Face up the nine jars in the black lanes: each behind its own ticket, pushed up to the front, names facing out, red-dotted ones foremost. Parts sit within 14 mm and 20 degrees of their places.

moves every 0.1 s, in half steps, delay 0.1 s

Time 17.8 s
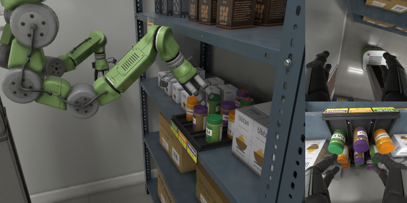C522 R536585464555582515474500596090t518447647i518553647m482553647r482447647e438575438 L427615592500600500547500412126t518574647i518426647m482426647r482574647e380572533

R510502497502514496500t500502500i500499500m500499500r500501500
R526510494501530492500t500508500i500493500m500493500r500507500
R538514492501542489500t500512500i500489500m500489500r500511500
R542514488501548486500i500489500m500489500r500511500
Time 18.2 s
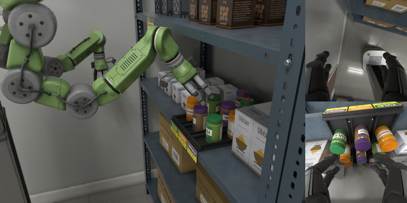C522 R538585464559580510483500599086t518449647i518551647m482551647r482449647e439576439 L426615591500600500547500412126t518574647i518426647m482426647r482574647e380572533

R542514488500552484500t500506500i500495500m500495500r500505500
R542514488499554483500t500503500i500495500m500495500r500505500
R542512488497554484500i500487498m500487498r500513498
R544512490496554485500i500498500m500498500r500502500
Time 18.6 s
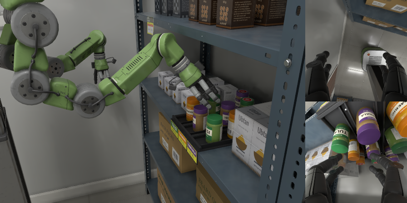C522 R548588461566574487519500598066t518460647i518542647m482542647r482458647e443577443 L426615591500600500547500412126t518574647i518426647m482426647r482574647e380572533

R548508492495554488500t500510498i500489498m500489498r500512498
R548504492495554491500t500501500i500505501m500505501r500496501
R549498491495554494500
R548496492496552495500
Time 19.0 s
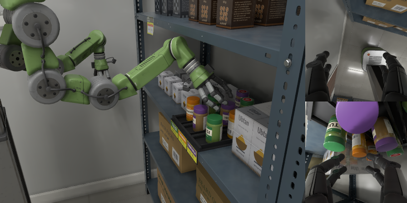C522 R557590458561568460555500583051t518466646i518533646m482533646r482468646e454573451 L426615592500600500547500412126t518574647i518426647m482426647r482574647e380572533

R543492493497546497500
R533494493499538498500
R519494495500522497500
R505496496502508499500
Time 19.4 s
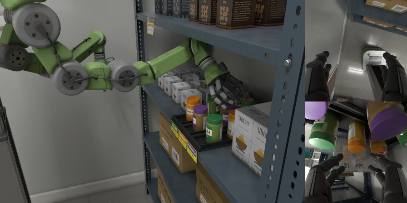C522 R566589457545565440580501560061t518462647i518539647m482539647r482462647e470561459 L426615592500600500547500412126t518574647i518426647m482426647r482574647e380572532

hold
hold
hold
hold
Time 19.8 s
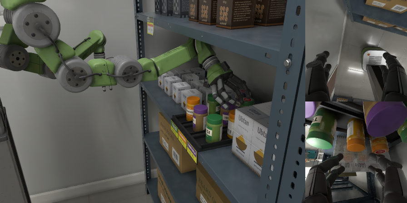C522 R567589456544566438582500557061t518462647i518539647m482539647r482462647e472559460 L426615591500600500547500412126t518574647i518426647m482426647r482574647e380572532

R505514491507500505500
R512530483513500510500t500503500i500497500m500497500r500503500
R510540481512500508500t500509500i500492500m500492500r500508500
R507540486t500512500i500488500m500488500r500512500
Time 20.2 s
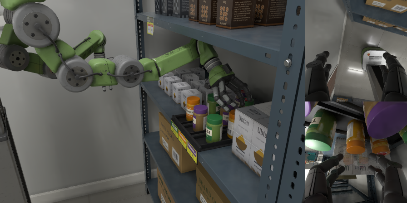C522 R568592455541570441582500557061t518462647i518539647m482539647r482462647e473559459 L426615592500600500547500412126t518574647i518426647m482426647r482574647e380572532

R502528493t500512500i500488500m500488500r500512500
R499510498t500501500i500495500
Rt500515495i500479494m500483494r500517494
R497502500501500502500t500528489i500460483m500467484r500533484
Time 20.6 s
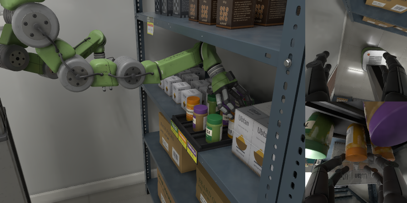C522 R569598453540571443582500557047t518470648i518533648m482526647r482474647e474560458 L426615591500600500547500412126t518574647i518426647m482426647r482574647e380572532

R499502498t500538481i500448471m500458474r500542473
Rt500537482m500470482r500530481
R497498500t500540481i500446470m500476486r500524486
R496482498
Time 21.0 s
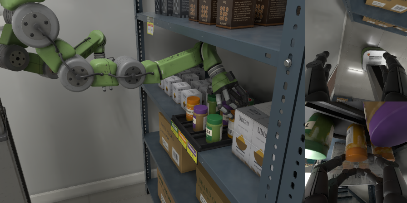C522 R570598453540572443582500557044t518472646i518531646m482505638r482495637e474559458 L426615591500600500547500412126t518574647i518426647m482426647r482574647e380572532

R496466498499496498500
R492462496495484494500
R481468492491472492500
R473468486487460487500
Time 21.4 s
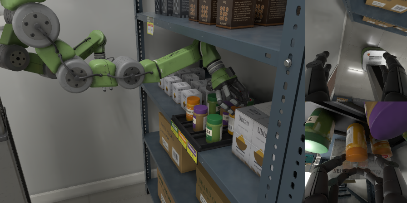C522 R569593453543571444579500561044t518472646i518532647m482505639r482496639e472561457 L426615592500600500547500412126t518574647i518426647m482426647r482574647e380572532

R470462483484452484500
R469458481486448483500
R471454480489446483500
R472450476491446486500
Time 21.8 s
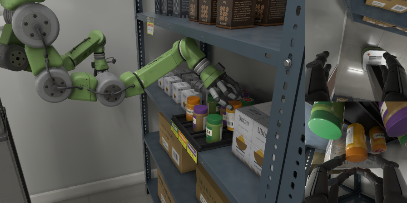C522 R564586451567561456555499583044t518472646i518532647m482505639r482496639e455573449 L426615591500600500547500412126t518574647i518426647m482426647r482574647e380572532

R474446478494448489500
R472444476496448493500
R468450477499450498500
R464464475499452506500e475500466
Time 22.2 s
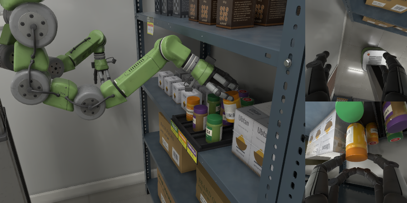C522 R559575447583553483520500598044t518472646i518532647m482505639r482496639e442578439 L426615591500600500547500412126t518574647i518426647m482426647r482574647e380572533

R462480476499454511500e488496473
R463492474498456517500
R466498468497456521500
R472508456495456522500
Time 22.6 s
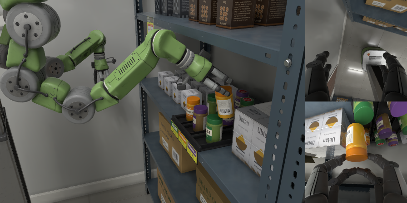C522 R552570443580559510487500599044t518472646i518532647m482505639r482496639e438577433 L426615591500600500547500412126t518574647i518426647m482426647r482574647e380572533

R477516447495454519500
R482536447496454514500
R487556456496454508500
R489580465497452505500
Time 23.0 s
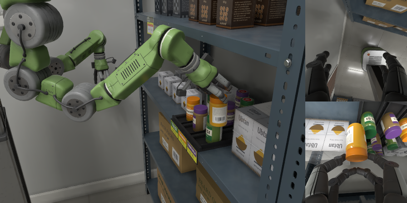C522 R547574434565569532456500590044t518472646i518532647m482505639r482496639e442572427 L426615591500600500547500412126t518574647i518426647m482426647r482574647e380572533

R493590472497450505500
R495580478497458503500
R499558486498470501500
R498532491498484501500
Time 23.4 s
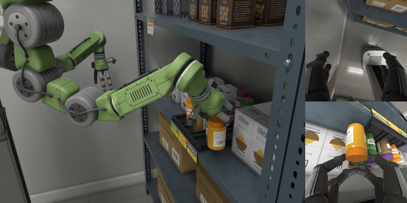C522 R545591428549571550429500570044t518472646i518532647m482505639r482496639e447574421 L426615591500600500547500412126t518574647i518426647m482426647r482574647e380572533

hold
hold
hold
Ri499445470r500524484
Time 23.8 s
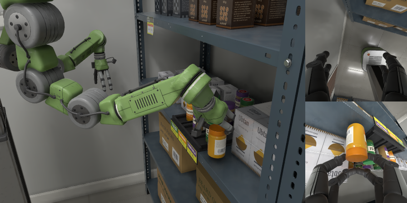C522 R545595427545572553424500565044t518472646i518532647m482505639r482496639e448574420 L426615591500600500547500412126t518574647i518426647m482426647r482574647e380572533

Ri499445470
R498496501i499445470
Ri499445469
Ri499445469
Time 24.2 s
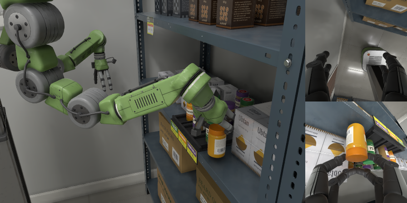C522 R545595427545572553424500565044t518472646i518532647m482505639r482496639e448574420 L426615591500600500547500412126t518574647i518426647m482426647r482574647e380572533

R497498500500498500500i499445469
Ri499445469
Ri499445469
R498504501t501539482i499445469
R500512503t501531488i499456480m500481489r500519489
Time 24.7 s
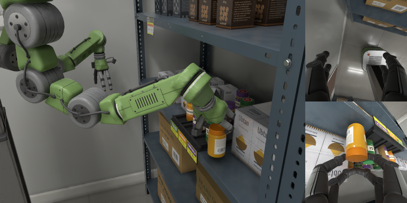C522 R545595427545572553423500564044t518472646i518532647m482505639r482496639e449574420 L426615591500600500547500412126t518574647i518426647m482426647r482574647e380572533

R501516502t500511497i499483496m500493497r500507497
R500516500t499500500i500500501m500500501r500500501
R497510500498500501500t499499500i500501500m500501500r500499500
Rt500498500i500501500m500501500r500499500
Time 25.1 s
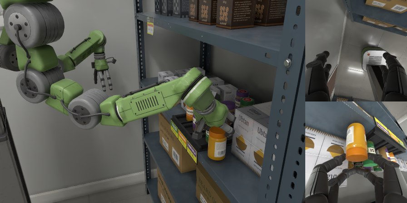C522 R546598428544572553423500564046t518471646i518533647m482506640r482495640e448575420 L426615591500600500547500412126t518574647i518426647m482426647r482574647e380572533

Rt500498499i500501499m500501499r500499499
Rt500495499i500504499m500508501r500492501
R497496503t500488500i500510500m500524505r500476505
R490476513503496497500t500490501i500508500m500526506r500473506
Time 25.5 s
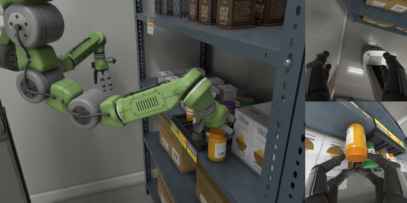C522 R546599428544573553423500564052t518467646i518535647m482509640r482492640e448575420 L426615591500600500547500412126t518574647i518426647m482426647r482574647e380572533

R483454527503492495500t500495501i500504500m500522504r500477504
R478452549505488496500t500502501i500499500m500512502r500487502
R480460571505484496500t500503500i500497500m500506501
R498474592505480496500i500497500m500503501r500497501
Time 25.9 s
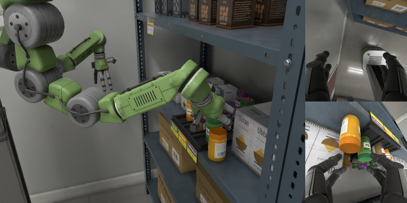C522 R543592433543570556421500561067t518459647i518542647m482535646r482465646e447574421 L426615591500600500547500412126t518574647i518426647m482426647r482574647e380572533

R520486603505478496500m500502500r500498500
R544496604506476498500
R560500598506474498500
R572502591504474499500
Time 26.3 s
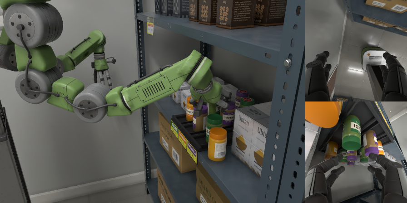C522 R546589454535568565412500548063t518461647i518540647m482538647r482462647e453572426 L426615591500600500547500412126t518574647i518426647m482426647r482574647e380572533

R577500581503474497500
R574498568503476497500
R562498553502482499500
R535498530500490497500
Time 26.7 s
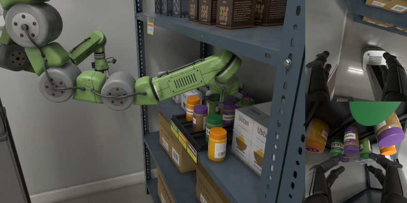C522 R561589472522566572405499530063t518461647i518539647m482539647r482461646e472564430 L426615591500600500547500412126t518574647i518426647m482426647r482574647e380572532

hold
hold
hold
R499498498500500500500
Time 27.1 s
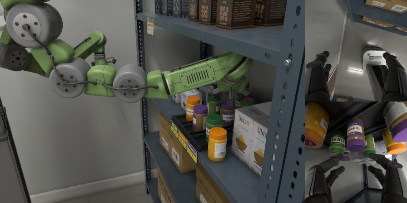C522 R566589476519565573403500525063t518461647i518539647m482539646r482461646e477560431 L426615591500600500547500412126t518574647i518426647m482426647r482574647e380572532

hold
R501506504494500502500
R501518514485500504500
R501530520485500504500t500506500i500494500m500494500r500506500
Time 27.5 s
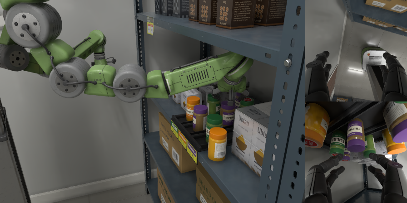C522 R566590476519567572403500525063t518461647i518539647m482539646r482461646e478560431 L426615591500600500547500412126t518574647i518426647m482426647r482574647e380572532

R500542516491500502500t500511500i500489500m500489500r500511500
R499534508t500512500i500488500m500488500r500512500
R498516501t500512500i500488500m500488500r500512500
R497504500t500507498i500490498m500492498r500508498
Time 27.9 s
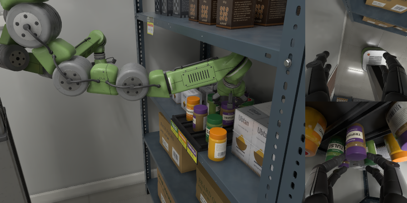C522 R567597479517572568403500525048t518469647i518532647m482530647r482470647e479560434 L426615591500600500547500412126t518574647i518426647m482426647r482574647e380572532

Rt500520493i500469489m500475490r500525490
Rt501533485i500452476m500461479r500539479
R497494500t501537482i500449471m500462477r500538477
R496478498t500541481i500446470m500475485r500525485
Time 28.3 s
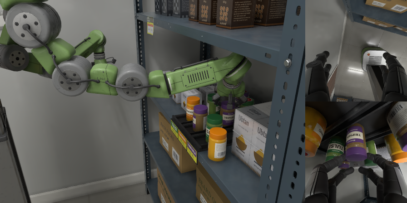C522 R567597479518572567403500525044t518471646i518531646m482506639r482494638e479560434 L426615591500600500547500412126t518574647i518426647m482426647r482574647e380572532

R496468495500508500500t500540481m500476486r500524486
R497470490502522499500
R494480484504536499500
R492484478506548498500
